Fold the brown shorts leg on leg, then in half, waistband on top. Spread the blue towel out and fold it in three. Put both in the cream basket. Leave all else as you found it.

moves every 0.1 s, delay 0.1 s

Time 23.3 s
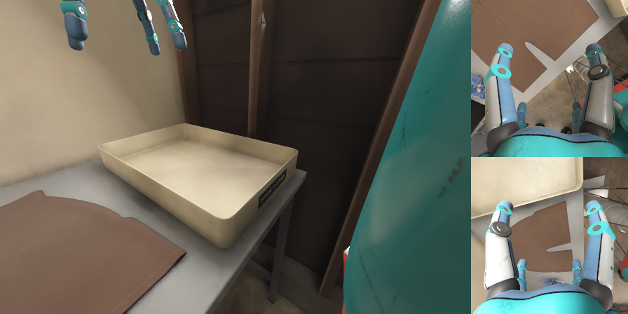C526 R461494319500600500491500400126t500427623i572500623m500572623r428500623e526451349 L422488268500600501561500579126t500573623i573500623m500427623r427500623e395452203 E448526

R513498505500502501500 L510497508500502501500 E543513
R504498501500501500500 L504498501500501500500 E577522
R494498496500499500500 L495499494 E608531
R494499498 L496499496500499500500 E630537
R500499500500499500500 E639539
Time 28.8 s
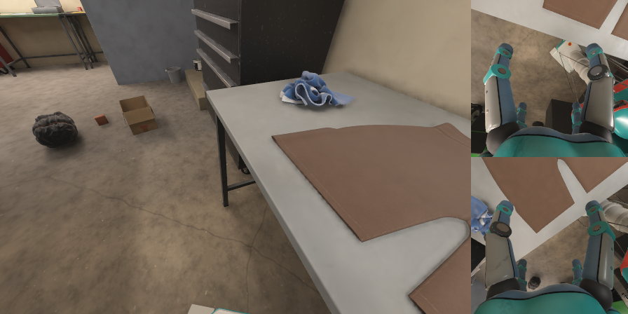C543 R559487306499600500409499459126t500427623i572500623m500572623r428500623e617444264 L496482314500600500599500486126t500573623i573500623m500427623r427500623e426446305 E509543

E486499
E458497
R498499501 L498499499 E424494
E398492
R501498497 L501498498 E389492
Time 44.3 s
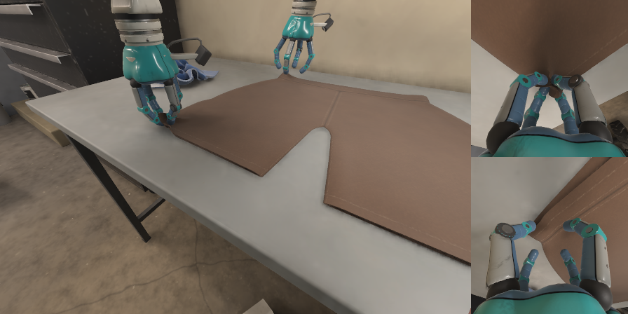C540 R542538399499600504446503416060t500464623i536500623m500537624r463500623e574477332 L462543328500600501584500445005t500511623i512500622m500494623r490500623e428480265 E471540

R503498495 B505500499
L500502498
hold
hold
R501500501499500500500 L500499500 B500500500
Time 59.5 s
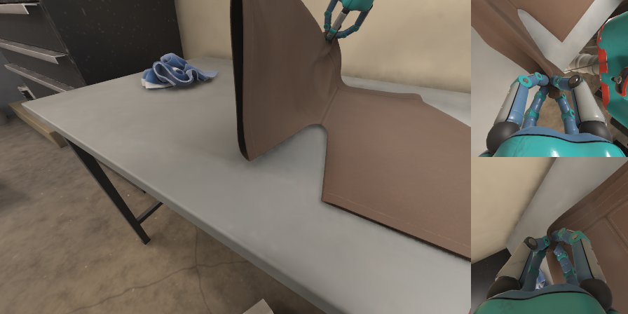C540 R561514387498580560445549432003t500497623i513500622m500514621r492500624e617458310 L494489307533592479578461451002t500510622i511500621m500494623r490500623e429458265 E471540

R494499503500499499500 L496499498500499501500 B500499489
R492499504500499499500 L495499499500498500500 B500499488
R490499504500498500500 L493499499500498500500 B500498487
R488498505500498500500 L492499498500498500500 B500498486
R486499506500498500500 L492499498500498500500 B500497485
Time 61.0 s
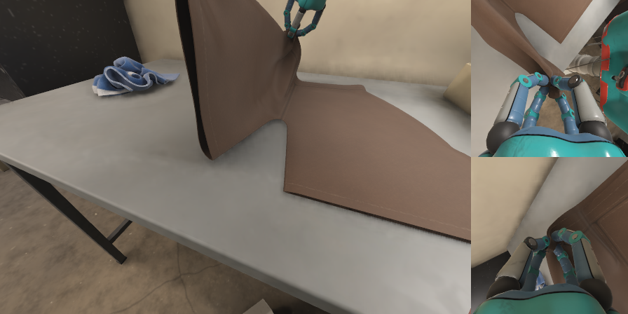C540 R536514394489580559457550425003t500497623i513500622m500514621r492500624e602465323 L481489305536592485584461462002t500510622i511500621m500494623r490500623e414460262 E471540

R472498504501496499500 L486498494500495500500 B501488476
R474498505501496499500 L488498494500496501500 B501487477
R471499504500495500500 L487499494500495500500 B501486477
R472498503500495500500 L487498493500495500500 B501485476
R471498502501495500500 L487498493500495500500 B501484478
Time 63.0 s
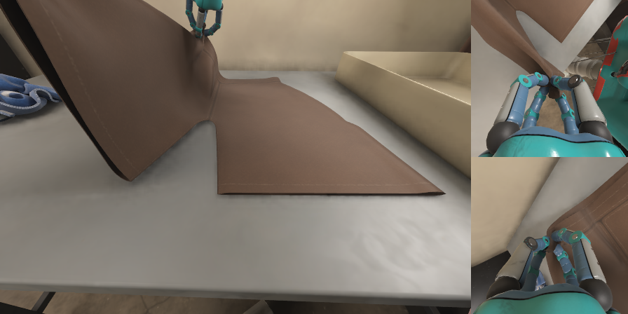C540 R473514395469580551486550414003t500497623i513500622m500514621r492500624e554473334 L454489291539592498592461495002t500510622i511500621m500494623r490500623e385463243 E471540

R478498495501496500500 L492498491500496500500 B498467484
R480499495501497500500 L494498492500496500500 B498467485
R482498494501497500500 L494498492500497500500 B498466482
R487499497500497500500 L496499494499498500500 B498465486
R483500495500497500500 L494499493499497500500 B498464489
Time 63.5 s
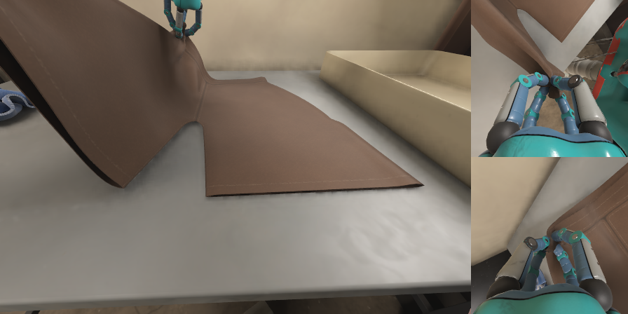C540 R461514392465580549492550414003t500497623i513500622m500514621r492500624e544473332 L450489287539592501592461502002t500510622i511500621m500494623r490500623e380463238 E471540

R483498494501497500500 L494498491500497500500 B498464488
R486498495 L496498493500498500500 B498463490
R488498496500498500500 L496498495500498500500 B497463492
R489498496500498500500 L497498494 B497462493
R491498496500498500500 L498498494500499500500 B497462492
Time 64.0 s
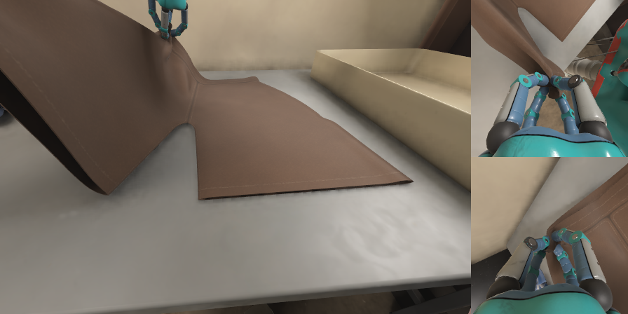C540 R453514389463580547497550413003t500497623i513500622m500514621r492500624e537473330 L447489284539592503592461507002t500510622i511500621m500494623r490500623e377463234 E471540

R495499499 L499498497500499500500 B497462494
R495499498 L499498497500499500500 B497462496
R496499498501499500500 L499498496
R497499499 L500498497500499500500 B498461498
R497498499 L499499498
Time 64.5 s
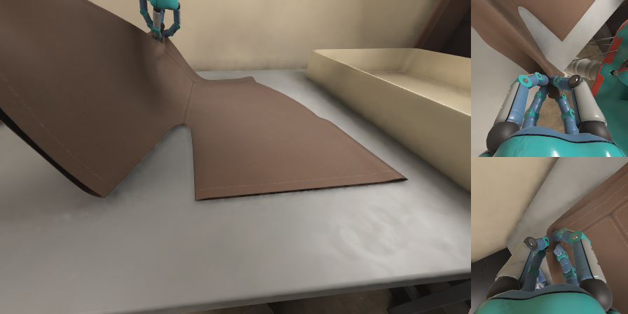C540 R449514388461580546499550413003t500497623i513500622m500514621r492500624e533473329 L446489283539592504592461509002t500510622i511500621m500494623r490500623e376463232 E471540

R496499499500499500500 L499499498
R493498497 L498498496500499500500
hold
R502498500
R504499502 L502499501500501500500
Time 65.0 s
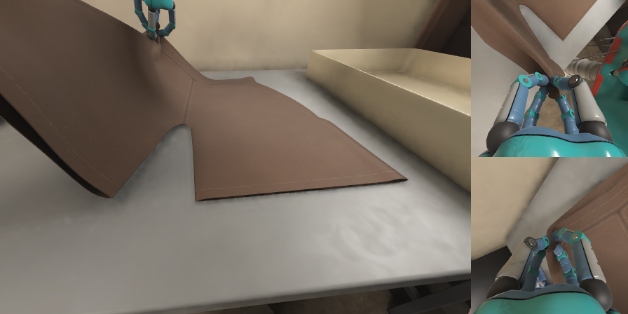C540 R446514387461580546500550413003t500497623i513500622m500514621r492500624e531473328 L445489282538592505592461511002t500510622i511500621m500494623r490500623e375463231 E471540

R504500502
hold
hold
R500498499 B500500500
hold
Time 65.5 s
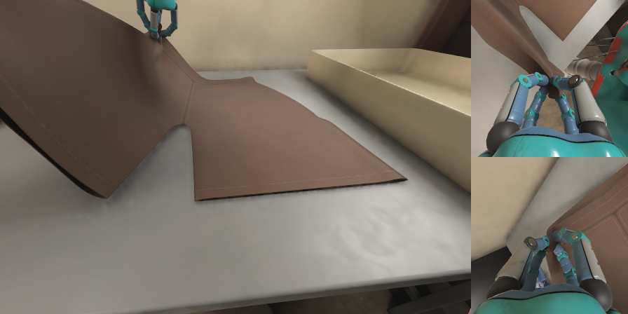C540 R448514387461580546500550413003t500497623i513500622m500514621r492500624e532473328 L445489282538592504592461510002t500510622i511500621m500494623r490500623e375463232 E471540

R500499500 L500499500
R507498501500501500500 L504499501500501500500
R506497500 L503497499 E508499
R499499499500500500500 L499498498500500500500 E526494
R497500499500499500500 L498499498500499500500 E544489
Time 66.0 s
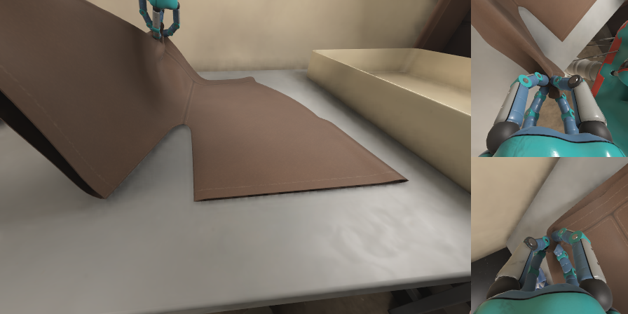C540 R450514388462580546499550413003t500497623i513500622m500514621r492500624e533473329 L446490283538592504592461509002t500510622i511500621m500494623r490500623e375463233 E472540

R497498500 E547488
hold
R500498499
L500498499
hold
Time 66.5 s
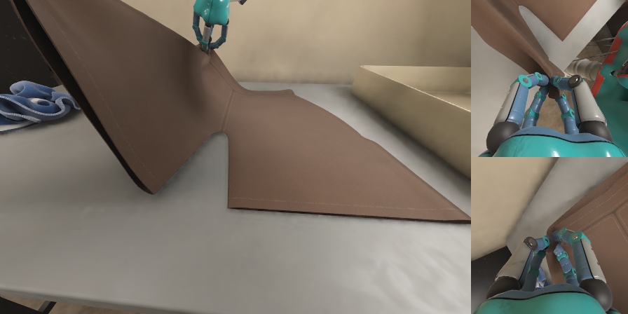C538 R479515394470580552484549415003t500497623i513500622m500514621r492500624e550474320 L456491291538592497592461493002t500510622i511500621m500494623r490500623e378464255 E482537

hold
hold
hold
hold
hold
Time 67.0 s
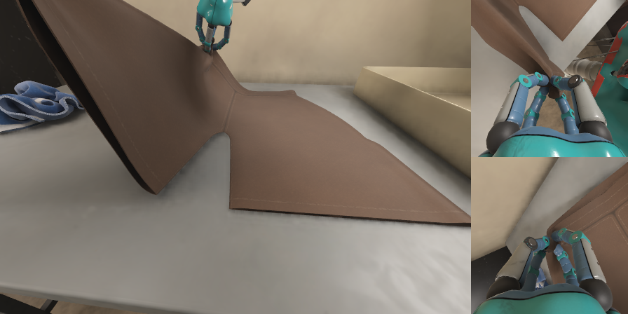C537 R480515394471580552483549415003t500497623i513500622m500514621r492500624e551474319 L457491291538592497592461492002t500510622i511500621m500494623r490500623e378464256 E483537

hold
hold
hold
hold
hold
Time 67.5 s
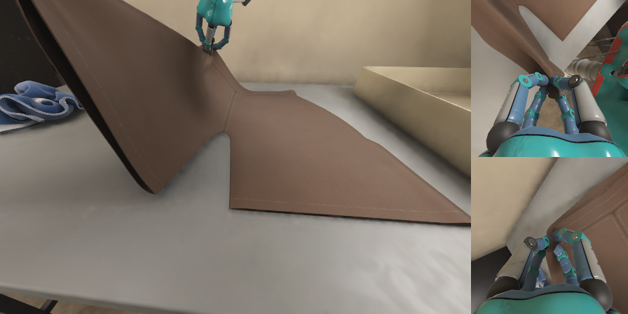C537 R480515394471580552483549415003t500497623i513500622m500514621r492500624e551474319 L457491292538592497592461492002t500510622i511500621m500494623r490500623e378464256 E483537

hold
hold
hold
hold
R505496501500501500500 L508496499500501500500
R511494502500502500500 L516494499500502499500
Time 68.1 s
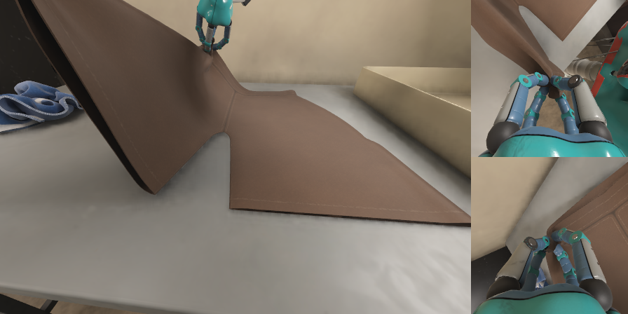C537 R480515394471580552483549415003t500497623i513500622m500514621r492500624e551474319 L457491292538592497592461492002t500510622i511500621m500494623r490500623e378464256 E483537

R515494501499502500500 L521492499500502499500
R516494500498501499500 L521492497
R516494499498500499500 L523492496
R518494498497500499500 L525492497500500499500
R521495498497500499500 L528493497
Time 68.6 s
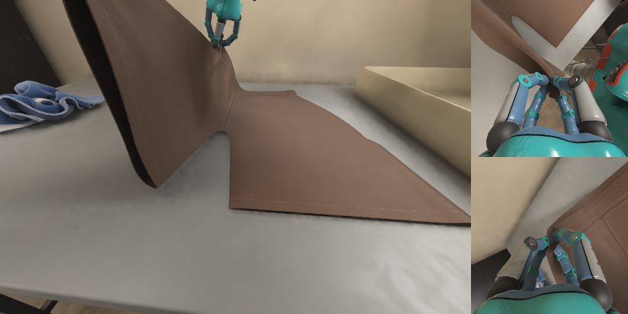C537 R487513394472582550482547414003t500497623i513500622m500514621r492500624e557473320 L467488291539592496591461490002t500510622i511500621m500494623r490500623e385462261 E483537

R521496498497500499500 L529493496500501499500
R522497497497500498500 L531494496
R523498497497499498500 L532496496500500499500
R524500497496500499500 L533498496
R524501497496500499500 L534499496500500499500
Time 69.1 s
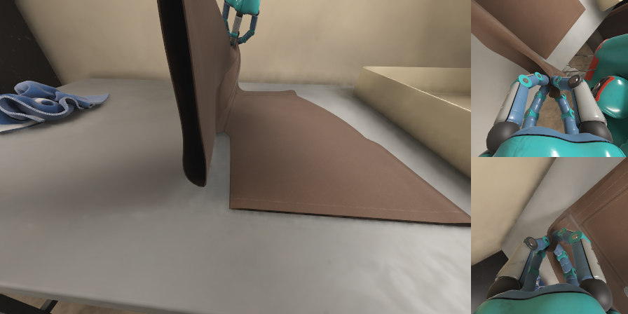C537 R498512393474585545484542411003t500497623i513500622m500514621r492500624e566472321 L483485290541591495591459490002t500510622i511500621m500494623r490500623e396459268 E483537

R524502497496500498500 L535500496500500498500
R524503497496500498500 L535501496
R524505497496500498500 L535503496500500499500
R524506497497500498500 L535505496500500499500
R521507497497500499500 L533507496
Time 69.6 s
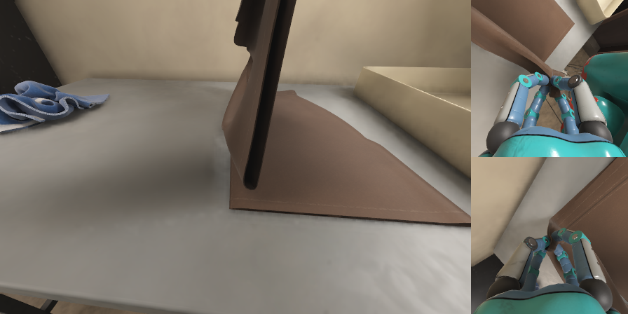C537 R511514391477589539485536408003t500497623i513500622m500514621r492500624e575472320 L501487289542591495590458490002t500510622i511500621m500494623r490500623e411458274 E483537

R520508498496500499500 L532508496500500499500
R519509498496500498500 L531509496500500498500
R518511498497500498500 L529511496
R516511497497499498500 L527511496
R515510498497500498500 L525511497501500499500
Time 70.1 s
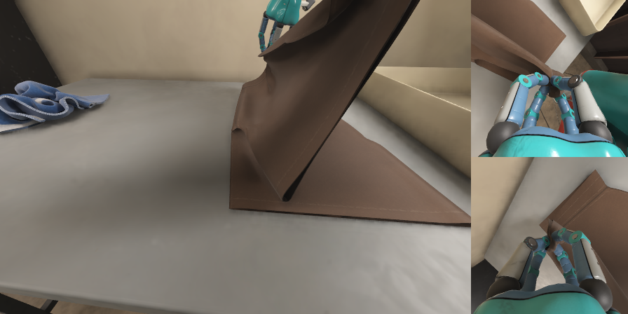C537 R522520390480592532486530406003t500497623i513500622m500514621r492500624e581474319 L518493288544590495589456491002t500510622i511500621m500494623r490500623e425459278 E483537

R513510498497500498500 L523512497
R511511498497500499500 L521512497500501499500
R510510499498500499500 L519512497
R509509499498500499500 L517511497500500499500
R507508499498500499500 L514509498
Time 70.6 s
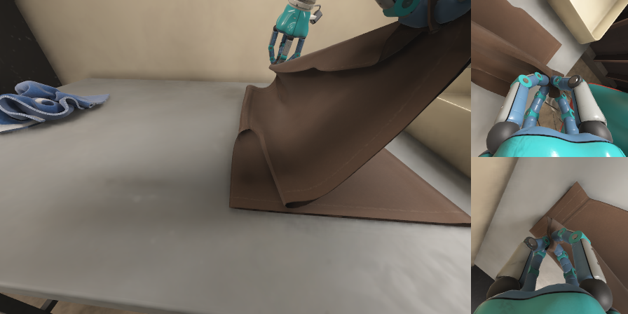C537 R529526389482595527487525404003t500497623i513500622m500514621r492500624e584477318 L530500287544589495589455490002t500510622i511500621m500494623r490500623e436463278 E483537

R505507499498500499500 L512508498500500499500
R503504499 L507505498
R501500499
hold
hold
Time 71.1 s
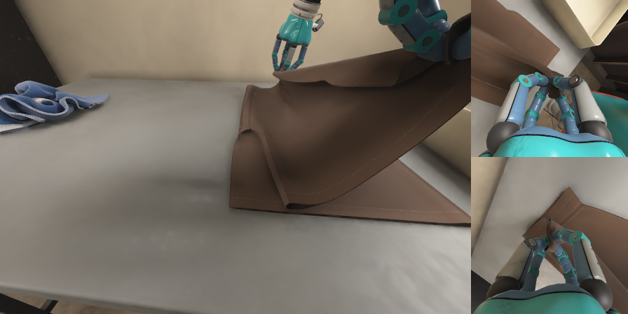C537 R532530389483596524487522403003t500498623i513500622m500514621r492500624e584478318 L535504286546589495588454490002t500510622i511500621m500494623r490500623e440465278 E483537

L500498499
hold
hold
hold
hold
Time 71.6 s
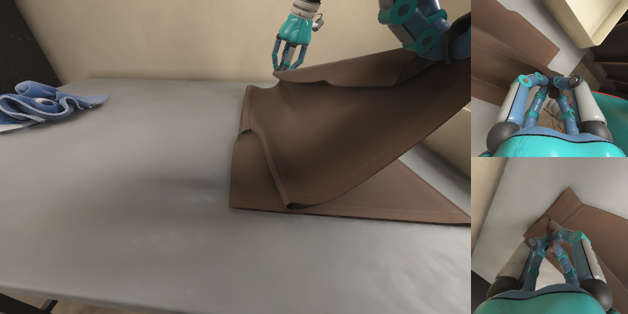C537 R532530389483595524487523403003t500498623i513500622m500514621r492500624e584478318 L535504287546589495588454490002t500510622i511500621m500494623r490500623e440465278 E483537

hold
R493494500502500502500 L491493499500500503500
R486489501504500504500 L482489499501500506500
R483487501505500505500 L478487499501500507500
R484488500505500505500 L478487499501500508500
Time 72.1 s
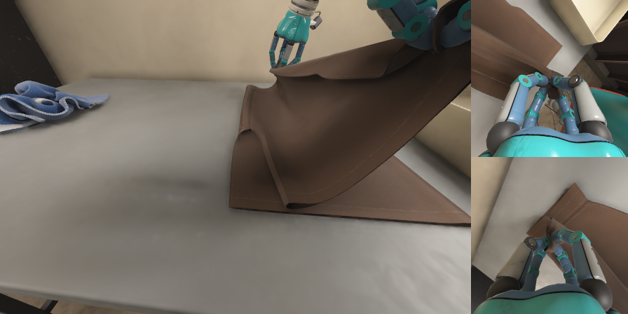C537 R529528390480594527487525404003t500498623i513500622m500514621r492500624e584478318 L531502287542591495590458490002t500510622i511500621m500494623r490500623e438462278 E483537

R485488501505500505500 L479487499501500508500
R485487501505500505500 L480487499501500507500
R484487501505500505500 L479487499501500507500
R484488501504500505500 L479488499501501508500
R484490501504500504500 L478489499500501508500
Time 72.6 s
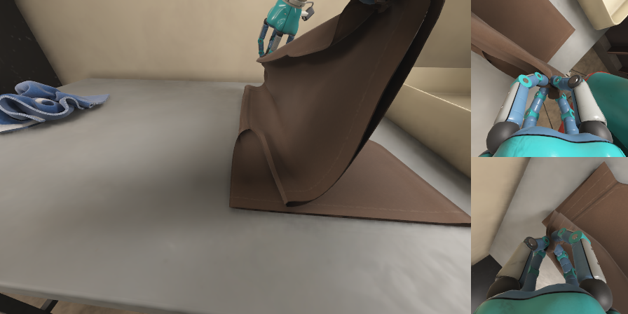C537 R520522390472589535484532407003t500497623i513500622m500514621r492500624e583477318 L519496287529596497595471490002t500510622i511500621m500494623r490500623e433454277 E483537

R484492501504500503500 L477491499500500508500
R484494501504500503500 L477493500501500508500
R484494501504500503500 L477493500501500509500
R484493501504500504500 L477493499501500509500
R484493501504500504500 L477493499501501508500
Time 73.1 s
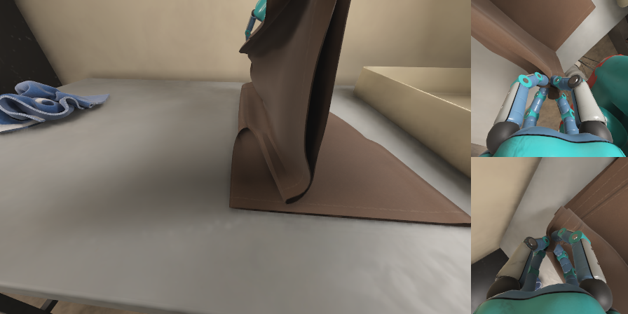C537 R510518391466584541482537409003t500497623i513500622m500514621r492500624e580477319 L506492287513599499599487490002t500510622i511500621m500494622r490500623e428448276 E483537

R484493501505500503500 L477493500501501508500
R485493501504500502500 L478493500501500508500
R491495501503500502500 L487496499500500505500m500531472
R498498501501501501500 L496498499
hold
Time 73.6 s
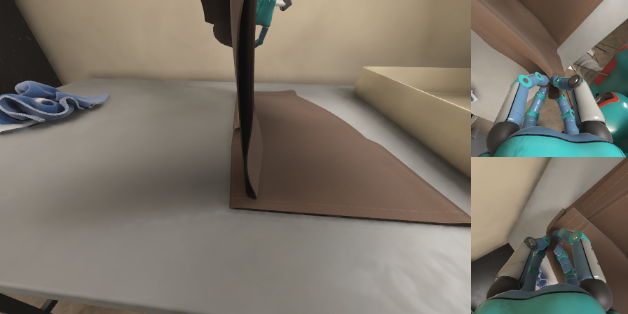C537 R502515392461579547481542411003t500497623i513500621m500514621r492500624e577477320 L495489288500600500599500489002t500510622i511500621m500494622r490500623e424444274 E483537

hold
hold
hold
hold
hold
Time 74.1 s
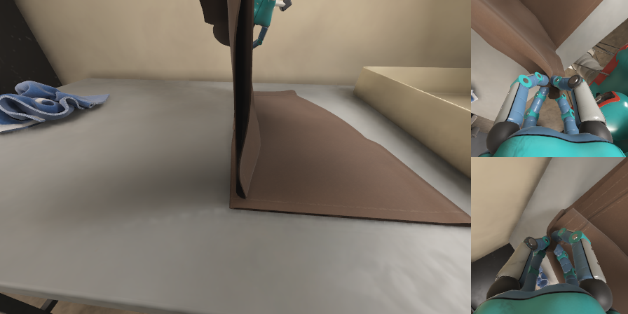C537 R502515392461580546480542411003t500497623i513500621m500514621r492500624e576477320 L494489288500600500599500489002t500510622i511500621m500494622r490500623e424444274 E483537

hold
hold
hold
hold
hold
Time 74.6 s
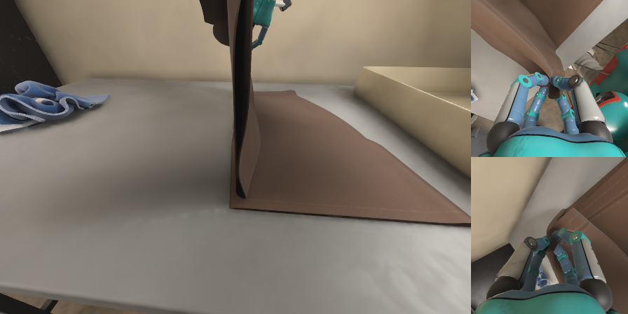C537 R502515392461580546480542411003t500497623i513500621m500514621r492500624e576477320 L494489288500600500599500489002t500510622i511500621m500494622r490500623e424444274 E483537

hold
R501502500501500501500 L498504498
R502506500501500502500 L495508498
R502507500500500502500 L493510498
R503507500500499503500 L495511498
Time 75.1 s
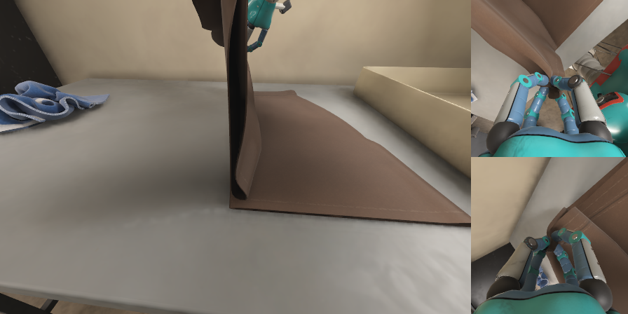C537 R502516392460579547480542412003t500497623i513500621m500514621r492500624e577478319 L493491288500600500599500489002t500510622i511500621m500494622r490500623e422445274 E483537

R507508500500499503500 L502510498
R513508500500499503500 L509510498
R516509499500499503500 L513510498
R515509499500499503500 L514509498
R515509499499500503500 L513509498
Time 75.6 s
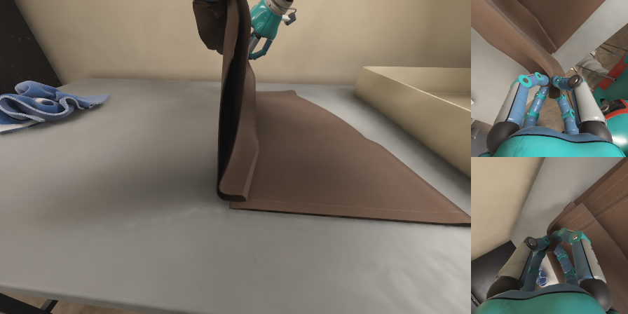C537 R506521392454576545479541411003t500497623i513500621m500514621r492500624e582482318 L495497287500600500599500489002t500510622i511500621m500494622r490500623e423449275 E483537

R515509499499499503500 L513509498
R516510499498499503500 L514510497500500499500
R516511499497499503500 L516509497500500497500
R515511499497499502500 L516509498500500496500
R515511499497498502500 L516509498499500496500
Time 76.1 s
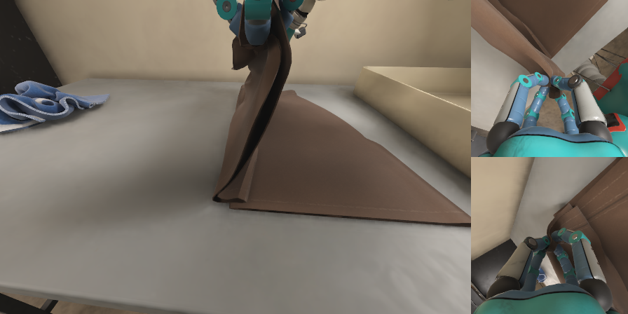C537 R513526391449575542479536409003t500498623i513500621m500514621r492500624e589486316 L502502287502600500599498489002t500510622i511500621m500494622r490500623e429451277 E483537

R516511499496498502500 L516510497499500497500
R516511498496499502500 L516510497500500497500
R514510498497499503500 L516509497500500496500
R514510499497498503500 L515509497500500496500
R515510499496498502500 L516509497499500496500
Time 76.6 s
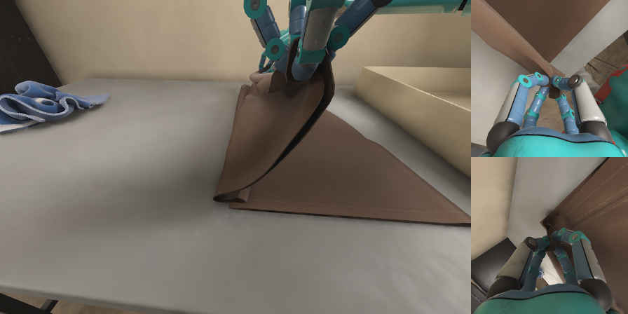C537 R521533390445575535480529406003t500498623i513500621m500514621r492500624e593490314 L510508286508600499599492489002t500510622i511500621m500494622r490500623e434456278 E483537

R514510498496499502500 L516509498499500497500
R514509499497499503500 L516509498500500497500
R514509499497499502500 L515509497500500496500
R508505499498499501500 L510505498
hold
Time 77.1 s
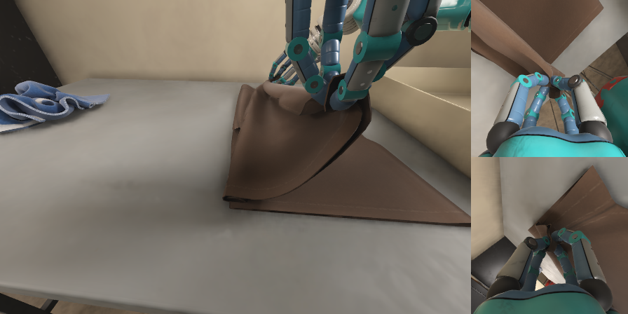C537 R529539390441575528482522404003t500498623i513500621m500514621r492500624e595493312 L519513286514599498598486489002t500510622i511500621m500494622r490500623e439460278 E483537

hold
R500499499 L500499498
hold
hold
hold
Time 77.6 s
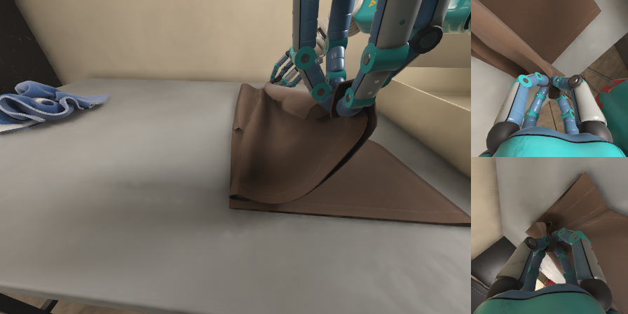C537 R529540390440575528482521404003t500498623i513500621m500514621r492500624e595494312 L519514286515599498598485490002t500510622i511500621m500494622r490500623e439461278 E483537

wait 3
R501497500500500502500
R503496500500500504500t500516487i476500483m500476484r528500477
R504497499500499504500t500497496i493500495m500493495r506500492
R504497499501499504500t500482500i510500501m500509501r486500498
R503497499501500504500t500479502i514500502m500513502r481500500
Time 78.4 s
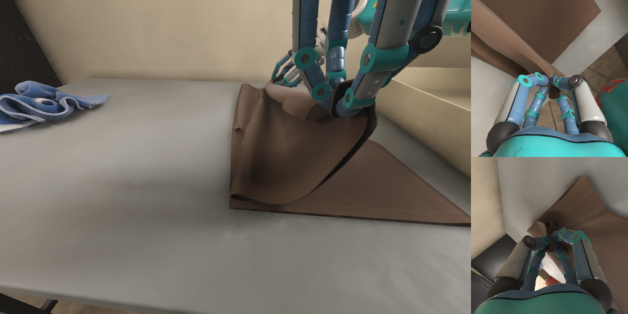C537 R530539390436572527482520404005t500496621i514500621m500515621r490500623e596495311 L519514286515599498598485490002t500510622i510500621m500494622r490500623e439461278 E483537

R504497499500500503500t500475502i515500502m500514502r481500500
R504497499t500488501i509500501m500510502r488500501
R504497499500500501500t500496500i503500500m500503500r496500500
R503498498i499500500m500499500
R504498498r501500500
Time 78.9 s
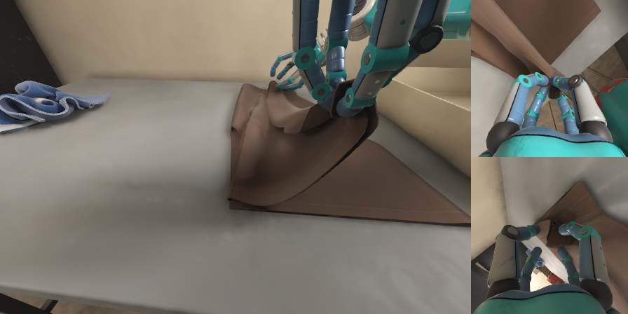C537 R532538390433569527481520404043t500472623i528500623m500529623r472500623e598496310 L519514286515599498598485489002t500510622i510500621m500494622r490500623e439461278 E483537

R504499499
R504498499
R508497498
R513496497
R516495497
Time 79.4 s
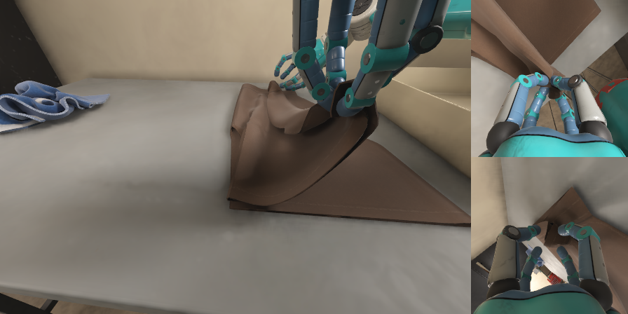C537 R535538389434570527481520404041t500473623i527500623m500527623r473500623e599495309 L519514286515599498598485490002t500510622i510500621m500494622r490500623e439461278 E483537

R516495498
R515495498
R515496497
R515496497
R516494497
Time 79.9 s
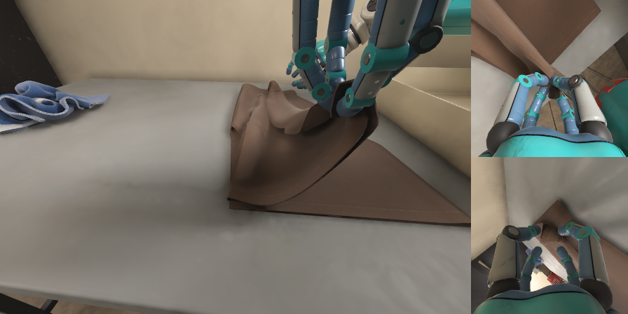C537 R544536388433570527481520404041t500473623i527500623m500527623r473500623e604494307 L519514286515599498598485490002t500510622i510500621m500494622r490500623e439461278 E483537

R516489493500500496500
R516484488499501492500
R517481485499501491500
R517481485499501491500
R517482486499501491500
